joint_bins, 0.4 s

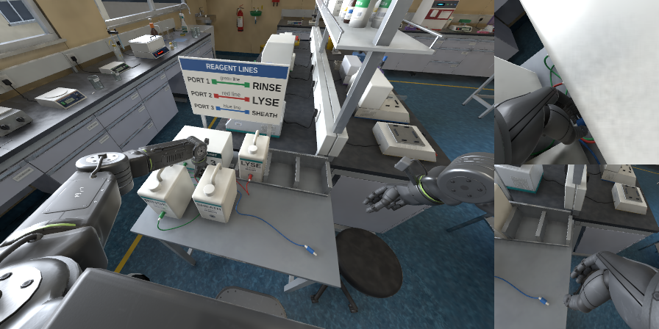R joints 98 82 -101 127 84 -70 82, 406 -272 272, -28 47 -84, 78 -39 -48, 28, tips 13 19 104, 20 60 106, 5 60 105, -9 34 56, -18 33 50. L joints 66 41 -91 64 78 -65 123, 577 287 55, 11 -57 -81, 8 -81 58, 10, tips 13 -26 104, 20 -48 106, 5 -48 105, -8 -36 47, -18 -35 42. Torso joints 870. Base. Camera 131 15 688, 65 13 -75, 20 -98 0

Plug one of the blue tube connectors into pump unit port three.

128 128 128 128 128 128 128 89 128 128 128 128 128 128 128 128 128 128 128 128 128 128 128 128 123 129 118 130 128 123 0 128 128 128 128 128 128 128 128 128 128 128 128 128 128 128 128 128 128 128
